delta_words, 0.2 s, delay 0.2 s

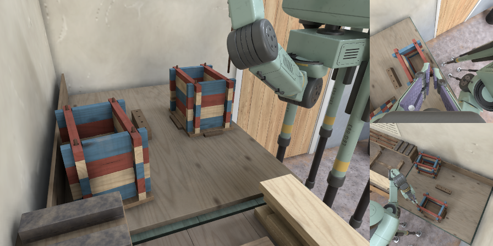R 166 73 949, 6 91 40, 99 0 -16, 7. Base. Camera 1340, 1 47 88, 100 -1 0

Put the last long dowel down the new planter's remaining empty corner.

R down 17 near 1 tipaway 0 close 7 B500500500
